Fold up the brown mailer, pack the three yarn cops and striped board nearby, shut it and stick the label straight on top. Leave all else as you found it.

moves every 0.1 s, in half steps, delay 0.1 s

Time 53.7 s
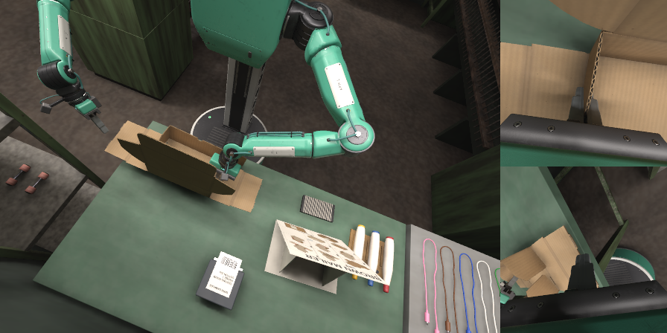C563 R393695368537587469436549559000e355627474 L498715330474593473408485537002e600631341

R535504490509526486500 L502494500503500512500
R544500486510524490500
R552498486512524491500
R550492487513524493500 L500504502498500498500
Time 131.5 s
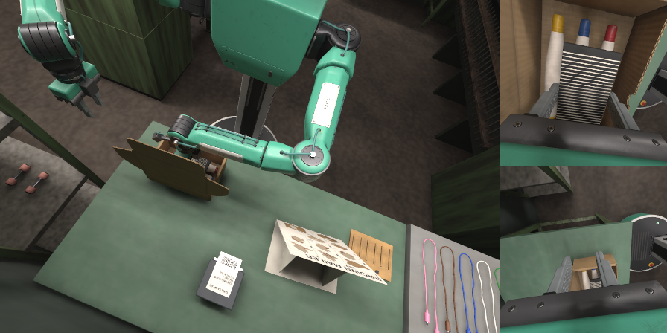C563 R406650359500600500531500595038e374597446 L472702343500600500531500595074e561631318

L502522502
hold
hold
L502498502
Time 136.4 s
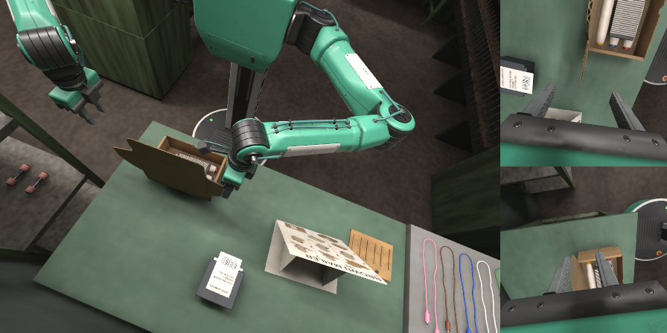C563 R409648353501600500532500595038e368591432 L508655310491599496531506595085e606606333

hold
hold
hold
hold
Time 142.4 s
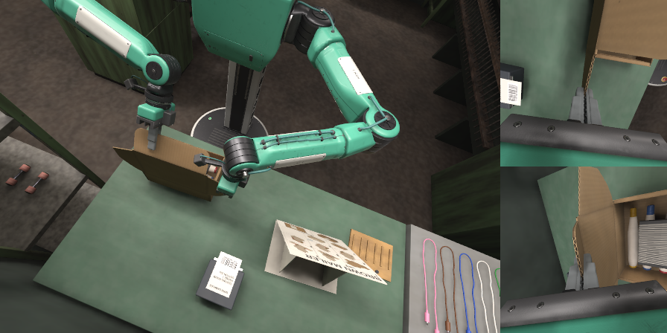C563 R451652331481578441524562574002e385585409 L506668308491600501531502595002e601612335

R502506510447502518500
R504504507458500514500e510524481
hold
hold
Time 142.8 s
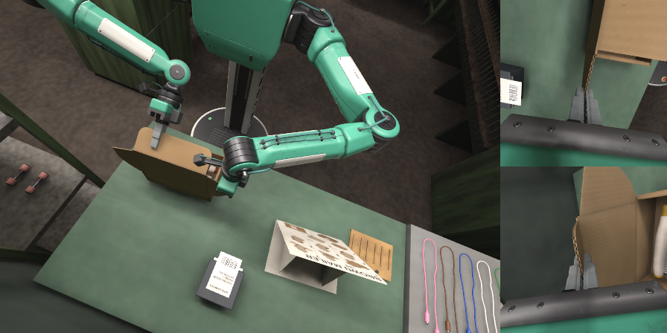C563 R452653332473552419516585550002e386589407 L506668308491600501531502595002e601612335

R500496502498502500500
hold
hold
R500496502496500501537
hold
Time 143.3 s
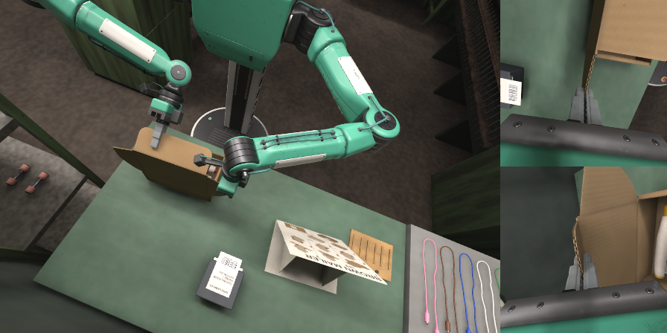C563 R452653332473553419516585550002e386589406 L506668308491600501531502595002e601612335

hold
L498498502500500500500
hold
hold
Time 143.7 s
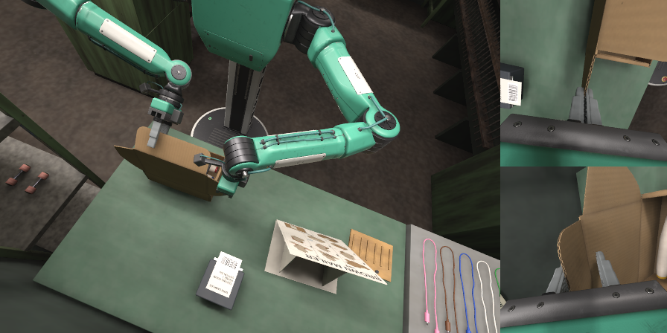C563 R452653332473551419516586549039e386589406 L506668308491600501531502595002e601612335

R498496502511502495500
R499486504532502489500
R500468508548500485500
R503450514553500482500
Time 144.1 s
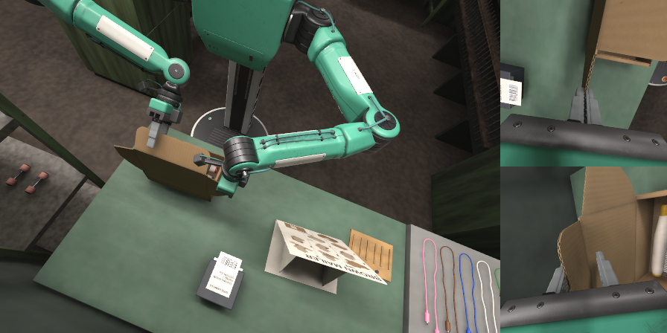C563 R452652332474561425519579557039e386587407 L506668308491600501531502595002e601612335

R500436518553500482500 L501498504
R495426522553502482500
R469438519550502485500
R433468511546502487500
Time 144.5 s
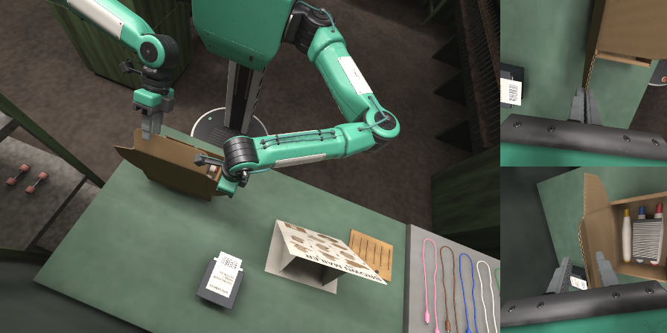C563 R452640335484587454528549583039e385577412 L506668308491600501531502595002e601612335

R403498508545502490500
R395508505543502492500
R405518505538500495500
R429536504528500496500
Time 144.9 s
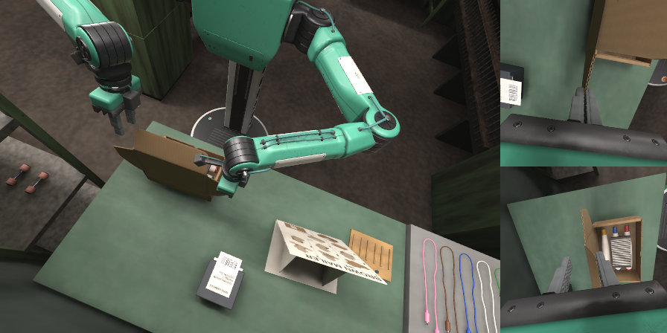C563 R434636336491598485531517593039e381580416 L506668308491600501531502595002e601612335

R453560502518502498500e498528490
R476584501508500500500
R492592502502500502500
R498586502
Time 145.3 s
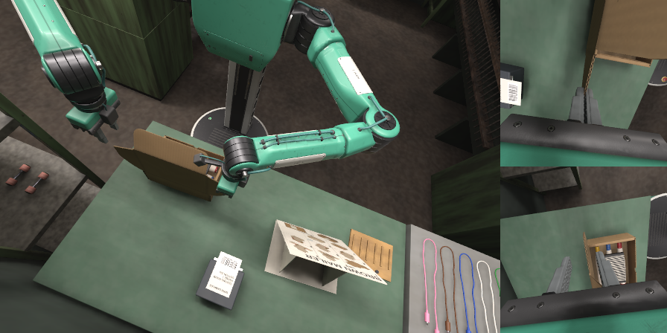C563 R423648336493600500532502595039e379586415 L506668308491600501531502595002e601612335

R500574500500500500500
R500566500
R500546502
R501522504
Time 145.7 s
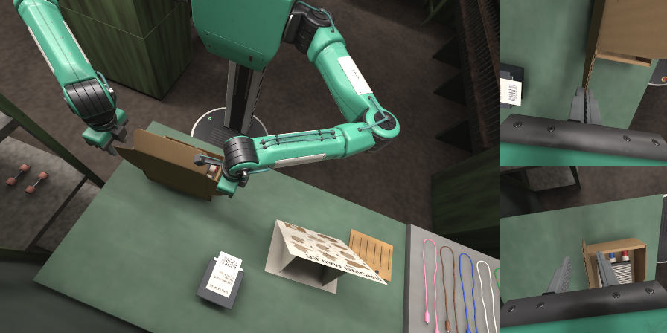C563 R423665336493600501532501595039e378594413 L506668308491600501531502595002e601612335

hold
R500498502
hold
R500498502500500500461
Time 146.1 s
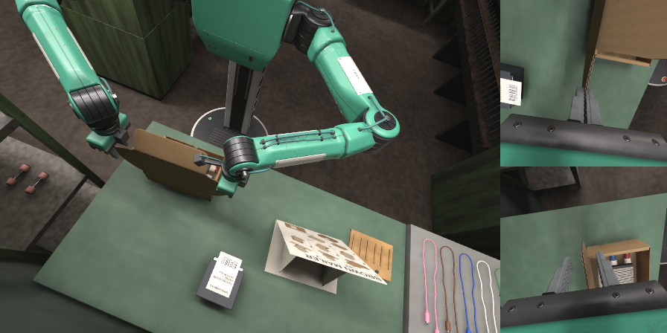C563 R423668336493600501532502595039e378596413 L506668308491600501531502595002e601612335

hold
hold
hold
R501498506498508500500 L502498508500492500500
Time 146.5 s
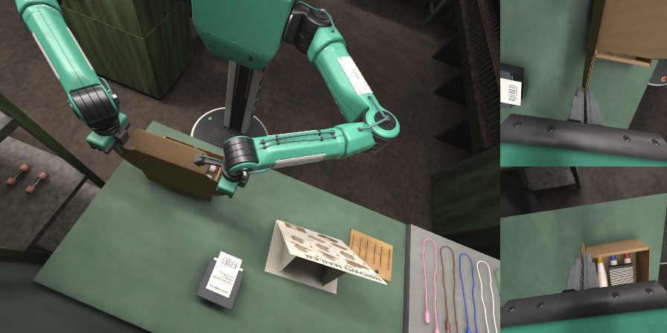C563 R423668336493600501532501595002e378596413 L506668308491600501531502595002e601612335

R505498513496522501500 L502498516498478502500
R508500519494534499500 L503498522497468503500e509494502
R511500520494538499500e495494507 L503498524497464503500
R512500518494538499500 L501498524497462503500
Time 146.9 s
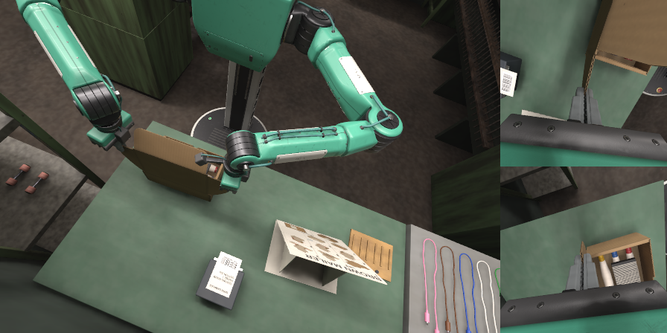C563 R424668339493600500548504588002e377595414 L507668311490599497515504599002e603612336

R512500518496538499500 L499498525498460502500
R514500515496538499500 L499498523500460502500
R514500515498538498500 L497498521500462502500
R516500515498540498500 L495498522500462502500
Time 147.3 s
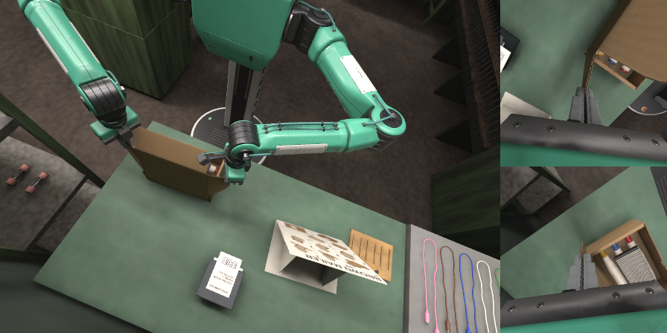C563 R426669342493600499570505571002e377594416 L507669316490599493486506599002e605611337

R516500515498538498500 L495498522502462502500
R517500513498538498500 L495498524502462502500
R519500512496538499500 L493498524500462502500
R519502512494538499500e502492500 L493500524499462504500
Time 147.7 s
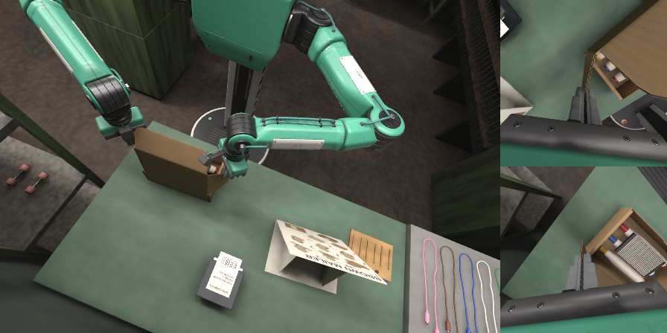C563 R429669344495600500585504552002e376594416 L506669319490599490462505592002e605612337

R520502514492538500500 L491500525497462505500
R520502514491538498500 L491502525497464505500
R522504514489536498500 L491502523495464507500
R521506512487534499500 L491504525495464507500
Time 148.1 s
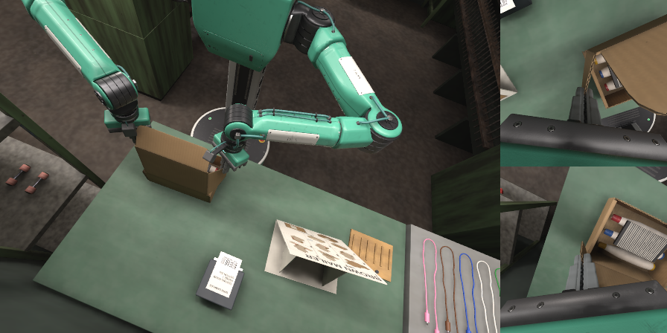C563 R433670347496600498597505525002e376593416 L504669324490598484438506578002e603613336

R522508514484536500500e500504500 L489506525492464508500e487504497
R522508514484536500500e498500502 L490508527492464510500e487504497
R522510514481534498500 L490508527492466510500
R522512514479532499500 L492510527490466510500
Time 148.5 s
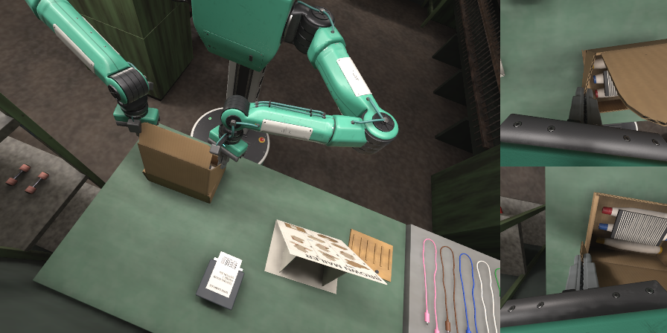C563 R437671349495599490600505499002e376593417 L502671328489596475419506559002e601614336

R522514514477532499500 L492512527487468513500
R522516514475530499500 L492516527487470515500
R522518514475530498500 L491516525485472516500
R520520516473528498500 L493518524484474518500
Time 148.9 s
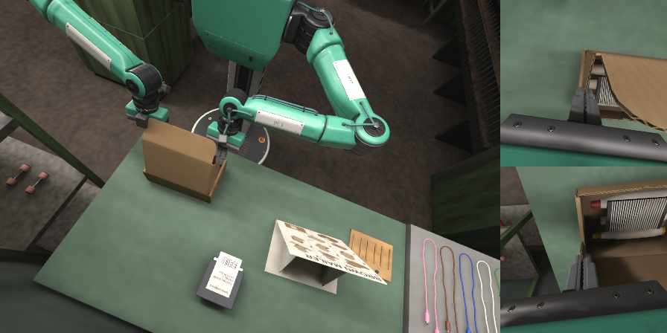C563 R442675352492596474596501473002e375594418 L500675334486590460407502535002e598618335

R518526516469524499500 L493522524480476519500
R516530515467520501500 L495526524478480519500
R516530515466518502500e500540490 L497526521475482518500
R514532515466514502500e505542487 L499530521473486518500
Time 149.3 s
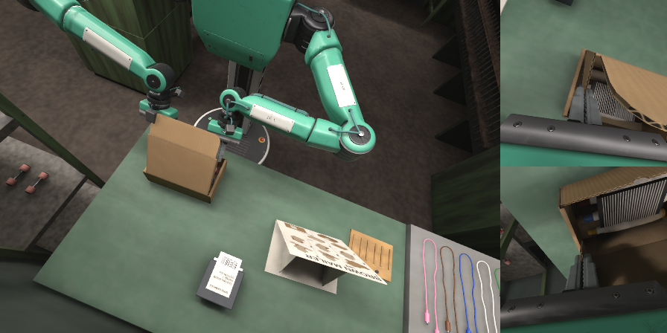C563 R445679355487590458591494459002e375599417 L498679338483582445402494521002e594626335

R512534516466512502500 L501532520471488519500
R509526512474508502500 L502526516478492513500e482534504
R506514507486504501500 L500512508489496507500
hold
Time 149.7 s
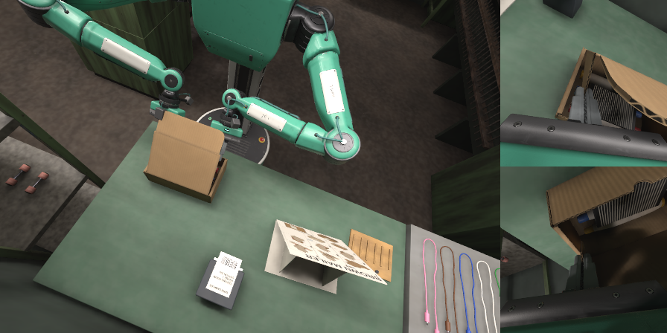C563 R448686357481576438588485454002e376609415 L498686342479566428402485515002e590635336

L500498502500500500500
hold
hold
R500498502
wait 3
R500498502500500500513
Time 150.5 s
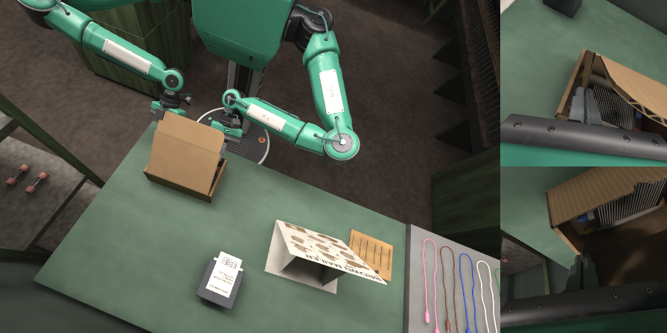C563 R448686357481576438588485454002e376609414 L498686342478566428402484515002e589635336

hold
hold
hold
R500492510
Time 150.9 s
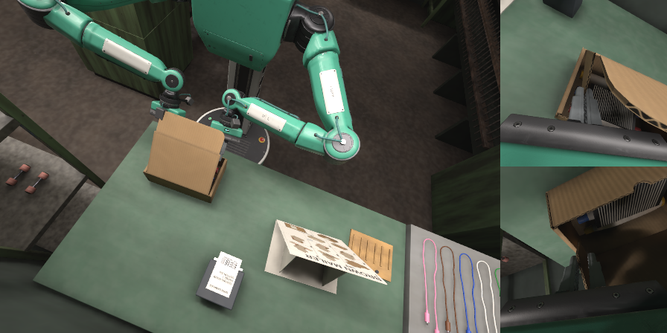C563 R448686357481576438588485454015e376609414 L498686342479566428402484515002e589635336

R498476527502500498500
R482468545506500499500
R444478554516500496500e455466574
R417494550524498497500e444462599 L500500502496500501500
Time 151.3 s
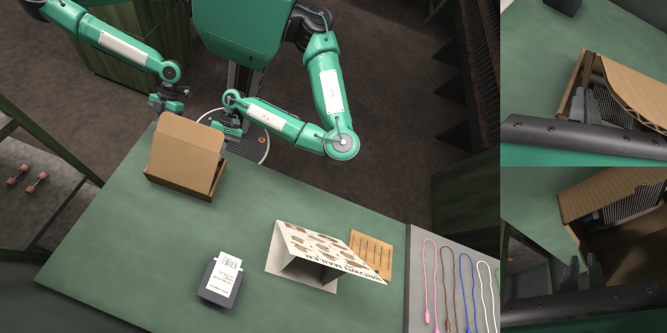C563 R445681364482578441588486454015e373607418 L498686342479566428402485515002e589635336

R412500530528496496500e450464597 L499504504493500504500
R431500503530492495500e477470561 L499512506487500507500
R455498465532488497500e500466510 L503526505476498512500
R477496435532486497500e519468467 L503536505468498513500
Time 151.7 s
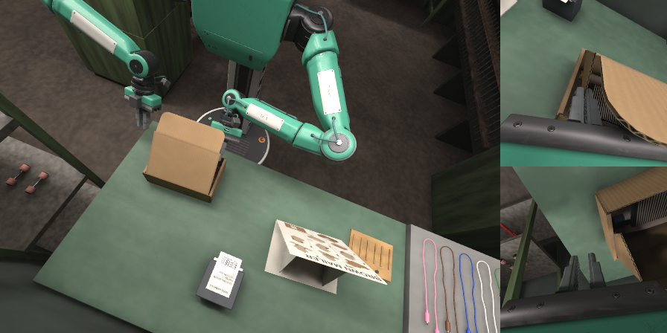C563 R429681367487589457589492456015e363600436 L498688343478560424403483516002e588637336

R486494419534484496500e530474444 L504542507466500514500
R494494417534484494500e538484432 L503534505472500512500
R506498417532486495500 L503518505485500507500
R522506417529490493500
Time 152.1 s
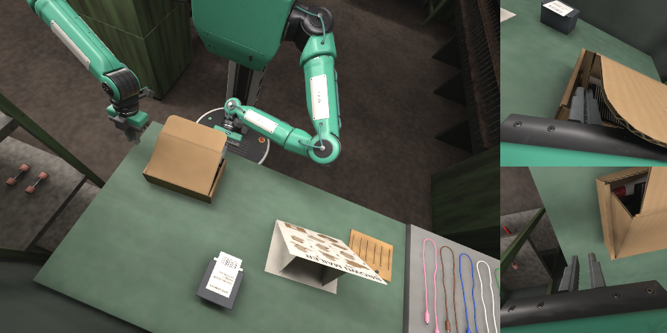C563 R426681350494598479594498465015e369594427 L498696343474540412404479519002e584646338

R539512417527494492500
R550516415525498492500
R554518412523500493500
R556524420521500493500
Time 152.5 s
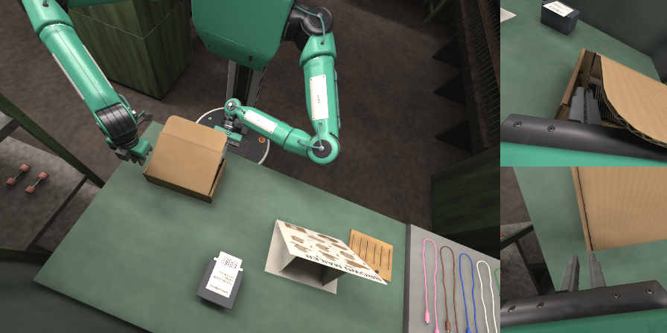C563 R434684331500600499595500469015e383598407 L498696344474540412404479519002e584647339

R562536437517500494500
R566552454514500497500
R570566472508500498500
R562564486504502499500
